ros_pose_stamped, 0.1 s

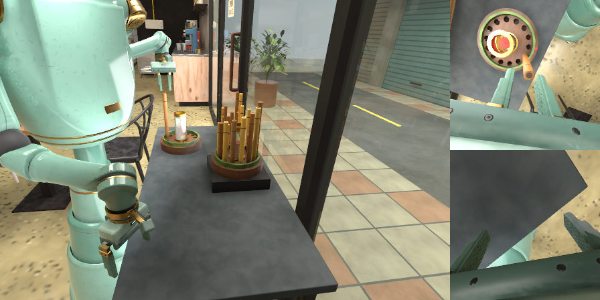R 350 -217 57, 0 0 -100, 0 -100 0, 110. L 3 468 301, 12 -13 -98, -76 -65 0, 31. Base. Camera 721 -545 567, -33 84 -44, 93 38 3
right_pose: {position: {x: 0.3498, y: -0.2167, z: 0.0575}, orientation: {x: -1.000, y: 0.000, z: 0.000, w: 0.000}}
right_gripper: {position: 0.1100}
left_pose: {position: {x: 0.0031, y: 0.4680, z: 0.3007}, orientation: {x: 0.905, y: -0.416, z: 0.080, w: 0.034}}
left_gripper: {position: 0.0313}
base: {forward: 0.0000, left: 0.0000, turn_left: 0.000}

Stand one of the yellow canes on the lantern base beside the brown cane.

right_pose: {position: {x: 0.3500, y: -0.2164, z: 0.0575}, orientation: {x: -1.000, y: 0.000, z: 0.000, w: 0.000}}
left_pose: {position: {x: 0.0344, y: 0.4918, z: 0.3164}, orientation: {x: 0.905, y: -0.416, z: 0.080, w: 0.035}}
base: {forward: -0.0002, left: -0.0001, turn_left: 0.000}
